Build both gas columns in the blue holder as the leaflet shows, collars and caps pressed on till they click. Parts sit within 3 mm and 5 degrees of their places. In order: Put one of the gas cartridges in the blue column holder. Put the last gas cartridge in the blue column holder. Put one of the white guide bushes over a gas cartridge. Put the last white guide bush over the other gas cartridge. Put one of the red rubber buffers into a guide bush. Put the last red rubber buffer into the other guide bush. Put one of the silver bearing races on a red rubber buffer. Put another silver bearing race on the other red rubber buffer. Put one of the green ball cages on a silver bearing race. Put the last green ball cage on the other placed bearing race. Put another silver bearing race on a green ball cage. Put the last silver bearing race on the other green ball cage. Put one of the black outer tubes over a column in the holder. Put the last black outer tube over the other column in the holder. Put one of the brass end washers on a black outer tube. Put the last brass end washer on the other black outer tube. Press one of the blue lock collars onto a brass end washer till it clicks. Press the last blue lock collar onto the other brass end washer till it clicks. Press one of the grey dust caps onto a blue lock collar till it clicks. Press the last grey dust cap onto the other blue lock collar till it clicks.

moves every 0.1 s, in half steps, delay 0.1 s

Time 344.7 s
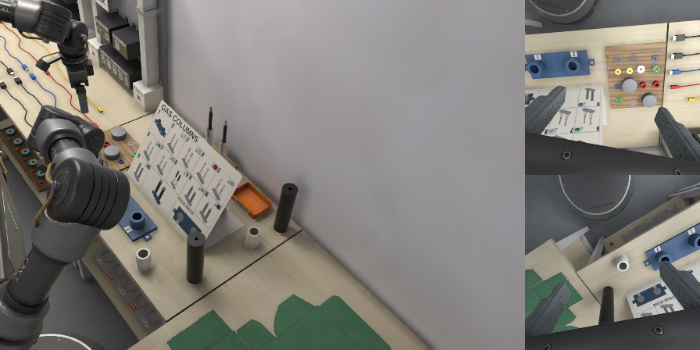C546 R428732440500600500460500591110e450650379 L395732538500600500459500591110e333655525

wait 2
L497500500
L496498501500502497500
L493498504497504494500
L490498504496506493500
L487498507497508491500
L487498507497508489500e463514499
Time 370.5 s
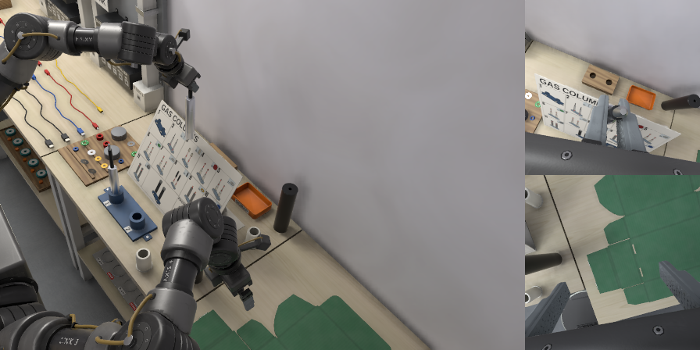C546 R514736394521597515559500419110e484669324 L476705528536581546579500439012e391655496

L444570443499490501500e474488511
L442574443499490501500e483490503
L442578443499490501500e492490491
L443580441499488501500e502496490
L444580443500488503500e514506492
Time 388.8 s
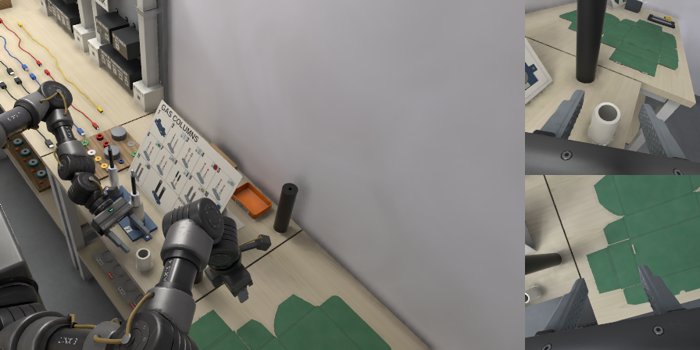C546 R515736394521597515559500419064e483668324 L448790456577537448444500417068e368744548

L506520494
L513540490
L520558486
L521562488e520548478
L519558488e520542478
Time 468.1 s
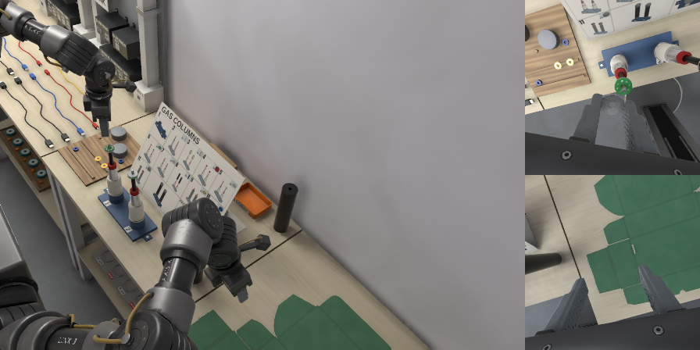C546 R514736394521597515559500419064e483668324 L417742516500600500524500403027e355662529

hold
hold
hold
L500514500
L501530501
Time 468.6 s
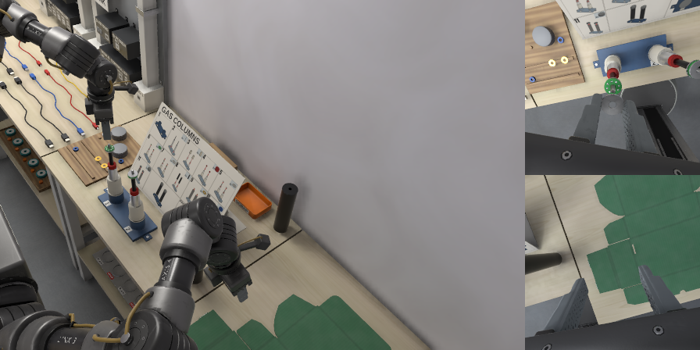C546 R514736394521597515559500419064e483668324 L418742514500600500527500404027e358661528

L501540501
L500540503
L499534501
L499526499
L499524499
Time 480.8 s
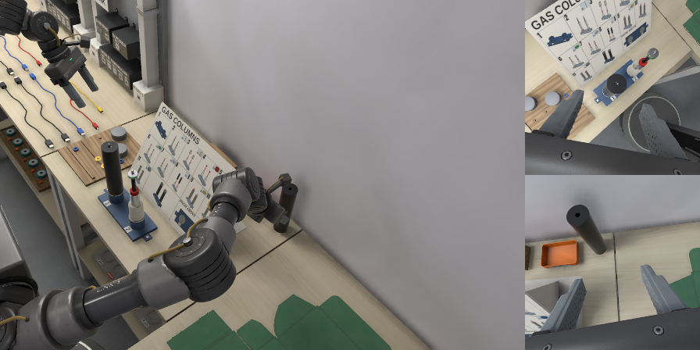C546 R542751465540579547576501435069e496682372 L407714522546588491485498401069e315674537

R542522612516490488504 L487450521501462513500
R541522611516490488500 L490478527500464511500
R538520608516490488500 L494498531500464511500e516470479
R531516590513492487500 L497524537500462511500e519482488
R522510565510494490500 L498544538500462511500e521496502
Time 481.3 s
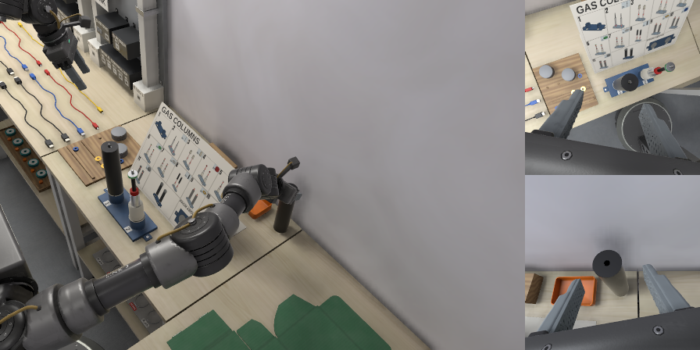C546 R553757493542568560581501442073e496697393 L404706528538592505518498402069e319663529

R514504534506496494500 L501566541498464510500e525514517
L504582544498464510500e528522526
L505592545496466510500e531528529
L505592543497468508500e532528530
L505576534498474507500e526524524
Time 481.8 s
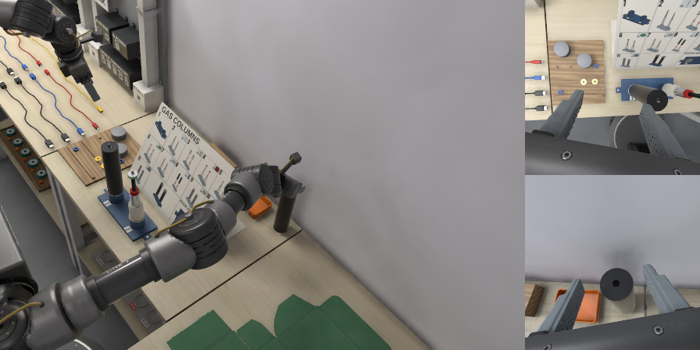C546 R555758499543565563583500444073e493703401 L405726540526596513549499413069e326666533

L504556524499480504500
R499500499 L501530513
hold
hold
hold
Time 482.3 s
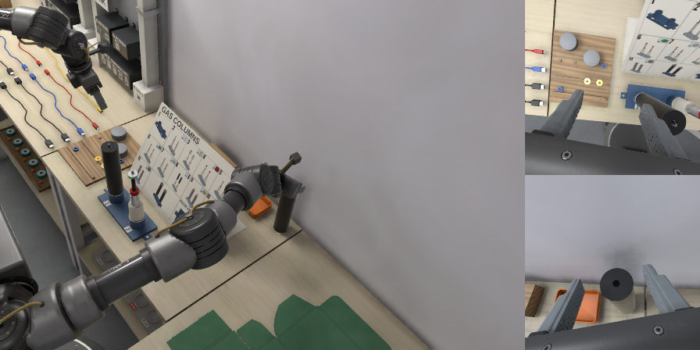C546 R555758499543564563583500444073e494703401 L406736544521597515558500419069e330670537

hold
hold
R503522506
R508544511
R511564517
R512570519
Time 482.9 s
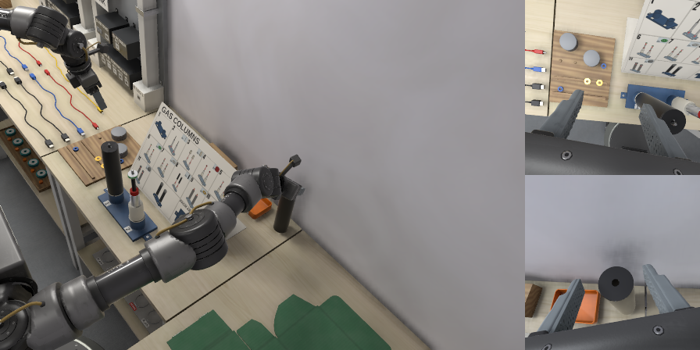C546 R556762500543564563583500444073e493707403 L406736544521596515558500419069e330670537

R510566516
R508550511
R504526504
hold
hold
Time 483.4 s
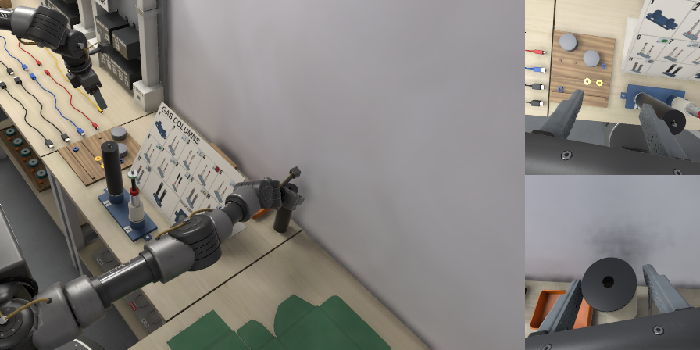C546 R558777504543565563583500444073e491719410 L406736544521597515558500419069e330670537

R500500500
R500500500501500501466
hold
hold
hold
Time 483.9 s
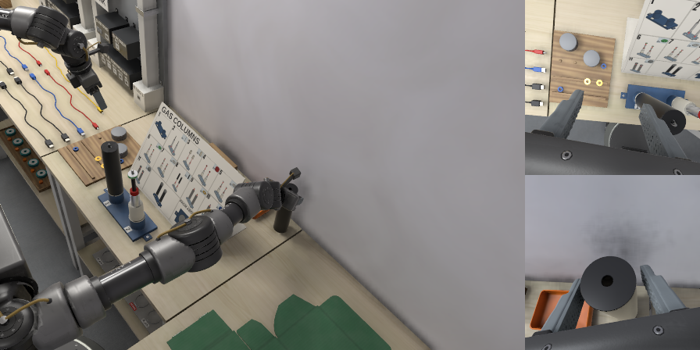C546 R558777503543564564583501444060e491720409 L406736544521597515558500419069e330670537

hold
hold
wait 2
R500476500
R496450501
R484416504501496499500
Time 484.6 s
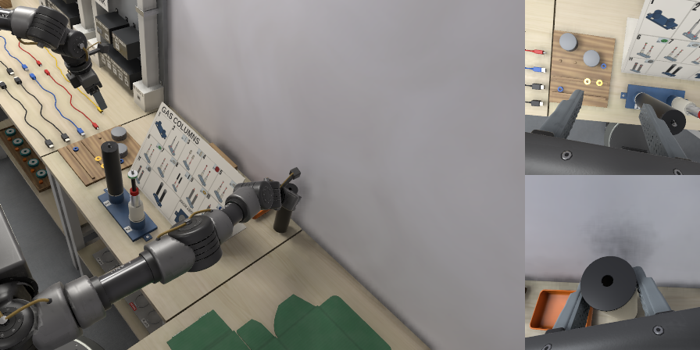C546 R558776503542565563583500444050e491719409 L406736544521597515558500419069e330670537

R467398507501492499500
R460388508501490499500
R456388509500490500500
R457392511500490500500
R457390511501490499500
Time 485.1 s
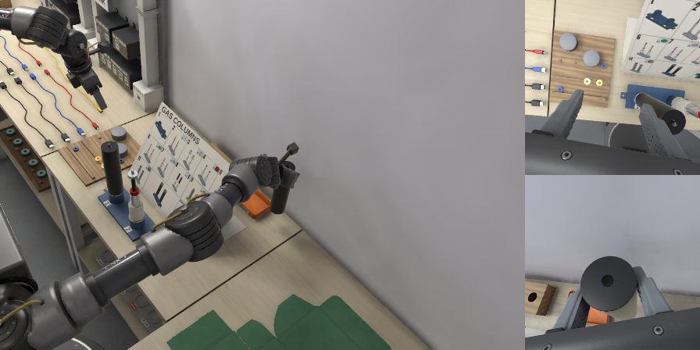C546 R551752505539565566586500449050e490702406 L406736544521597515558500419069e330670537

R456392509501488499500
R455392508500488500500
R449396505500490500500
R442398506501490499500
R429408502501488499500
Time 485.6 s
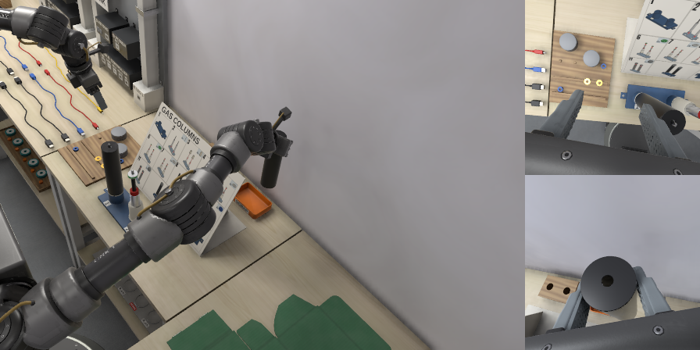C546 R539725508532565569591500458050e484686405 L406736544521597515558500419069e330670537

R418418496500486500500
R407434490500488500500
R400450489500488500500
R393470484500488500500e492454455
R389482480501488501500e495460452
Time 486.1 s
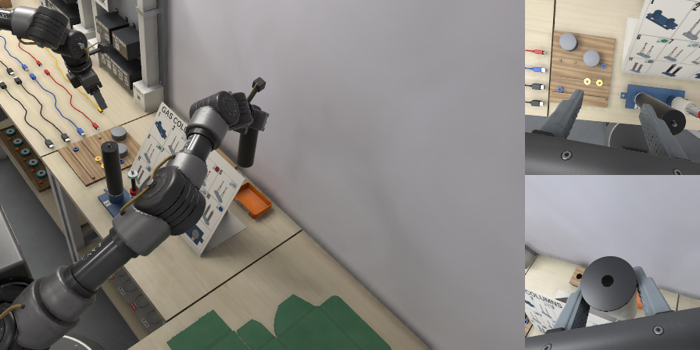C546 R518707507525565572595500467050e479672398 L406736544521597515558500419069e330670537

R387494478501488501500e496470459
R389500477500488500500e495476466
R389504477500488500500e493476473 L499498499
R389504477500490500500e490476479
R389504477500490500500e486478486
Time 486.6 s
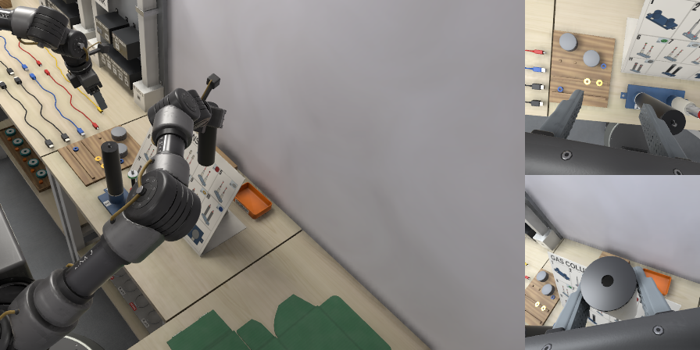C546 R489706503517564575597500478050e478663388 L406736544521597515558500419069e330670537

R387506476500490500500e482480490
R387506476500488500500e479478495
R389504477500488500500e475478500
R390504476500490500500e473478504
R397506477500490500500e470478507
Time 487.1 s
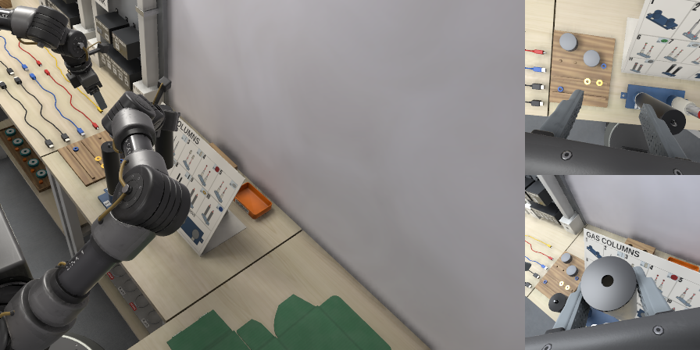C546 R460708497510564576599500487050e473658386 L406736544521597515558500419069e330670537

R415504482500492500500
R438500488500494500500
R469500491
R490498496
hold
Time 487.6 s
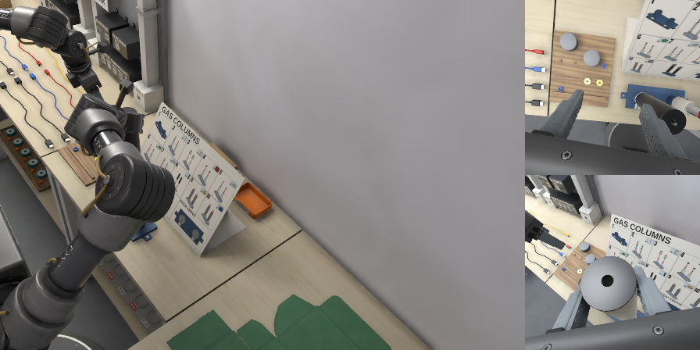C546 R440709494506564576600500492050e467654387 L406736544521597515558500419069e330670537

hold
R499526499
R499558499
R500586497
R501592499499498501500e521536533
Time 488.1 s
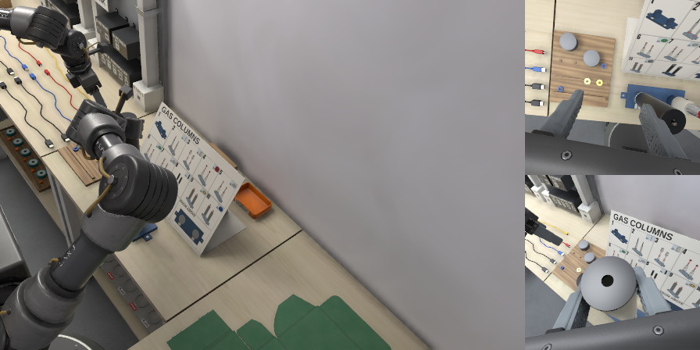C546 R440715494506564577600500492050e469656390 L406736544521596515558500419069e330670537

R501598496e519542537
R501594496e519544537
R499588496
R500578497
R500558497
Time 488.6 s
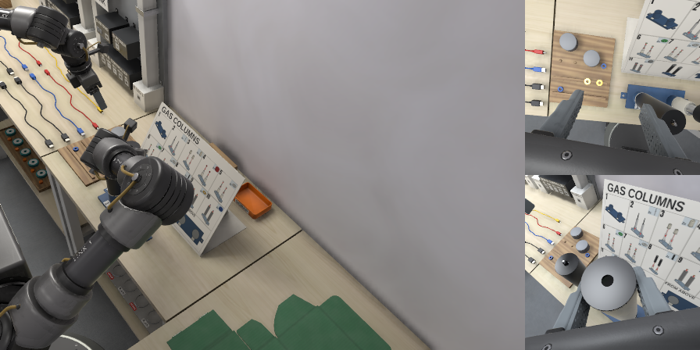C546 R441740494505564576600500493050e474667399 L406736544521597515558500419069e330670537

R499542496
R499536496
R500538497
R500540497
R499538499
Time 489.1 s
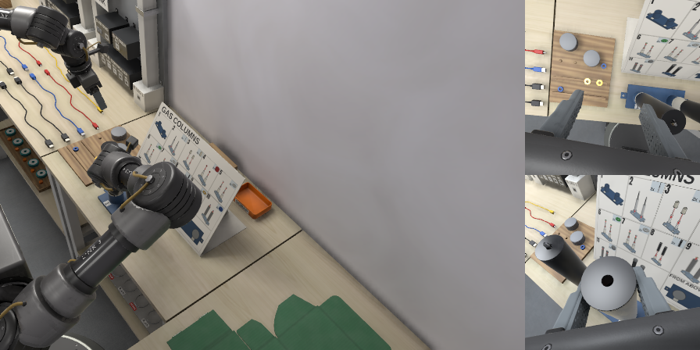C546 R441753493505564576600500493050e478676405 L406736544521597515558500419069e330670537

R499528499e497514514
R500522497
R500518497
R500518497
R499510499
